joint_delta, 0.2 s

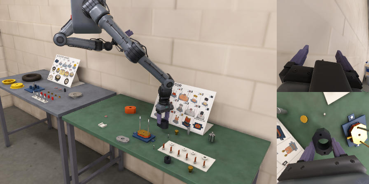R joints 42 31 -80 46 -49 -17 -18, 456 -326 933, 0 0 -100, -91 -40 0, 55. L joints -52 -6 1 138 -7 35 -4, 328 233 1445, 86 0 51, 0 -100 0, 94. Torso joints 786. Base. Camera 13 -1630 1640, 19 92 -35, 98 -20 2

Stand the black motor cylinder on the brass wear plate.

R502604525692443449559490 L500499499499500501500500 B500500500
